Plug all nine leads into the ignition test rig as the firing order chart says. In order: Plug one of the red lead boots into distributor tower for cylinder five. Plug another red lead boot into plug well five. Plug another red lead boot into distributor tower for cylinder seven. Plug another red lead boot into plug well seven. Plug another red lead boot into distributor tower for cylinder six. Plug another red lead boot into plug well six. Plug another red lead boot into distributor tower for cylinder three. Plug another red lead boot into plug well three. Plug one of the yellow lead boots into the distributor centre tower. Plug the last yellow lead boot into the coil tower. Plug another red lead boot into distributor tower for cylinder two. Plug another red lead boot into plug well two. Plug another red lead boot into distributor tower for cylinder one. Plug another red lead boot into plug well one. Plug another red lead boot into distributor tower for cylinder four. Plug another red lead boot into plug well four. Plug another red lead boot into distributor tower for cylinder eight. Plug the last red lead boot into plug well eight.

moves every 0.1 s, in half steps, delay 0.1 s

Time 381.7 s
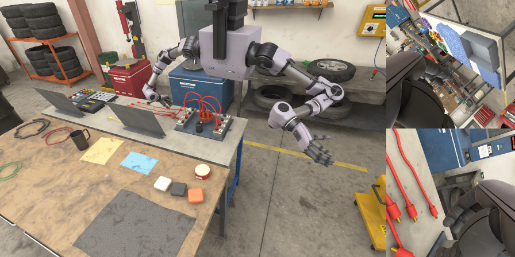C538 R433725624555583492519497598030t515525624i522569626m505569625r489540566l473538559e443621626 L619644391592518466538470587096t515512623i526395624m505394625r484394622l460398603e654628466

hold
hold
hold
hold
hold
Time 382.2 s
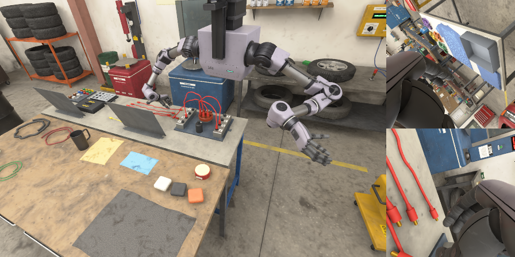C538 R433725623555583492519497598030t515525624i522569626m505569625r489540566l473538559e443621626 L619644390592518466538470587096t515512623i526395624m505394625r484394622l460398603e654628465

R517502484499504496500
R531504468499508494500
R536506463499510492500
R529506470499508492500
R517502482
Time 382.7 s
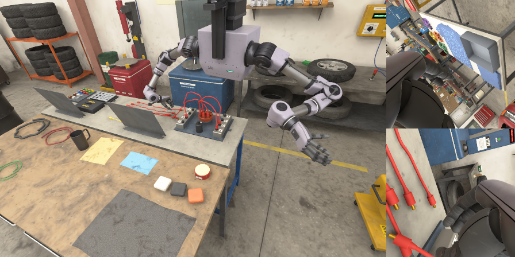C538 R440726616559580488524497597030t515525624i522569626m505569625r489540566l473538559e446625625 L619644391592518466538470587096t515512623i526395624m505394625r484394622l460398603e654628465

R507500493500502498500
hold
hold
R495528503
R493556507498502500500
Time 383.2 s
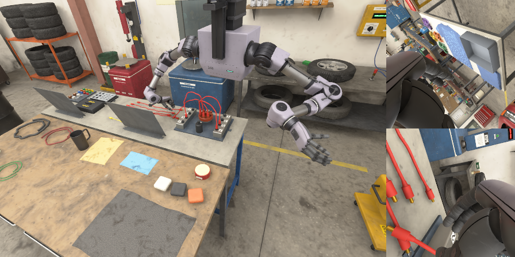C538 R440728616559580488525497597030t515525624i522569626m505569625r489540566l473538559e447628625 L619644391592518466538470587096t515512623i526395624m505394625r484394622l460398603e654628465

R495574507498502498500
R495578507
R502568500500500500500
R511548496
R509532497
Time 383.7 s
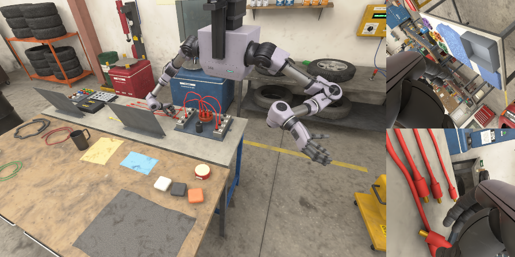C538 R440745616560578486526497596030t515525624i522569626m505569625r489540566l473538559e452644615 L619644390592518466538470587096t515512623i526395624m505394625r484394622l460398603e654628465

R507524497
R504514499
hold
hold
hold
Rt500502500i500496500m500498500
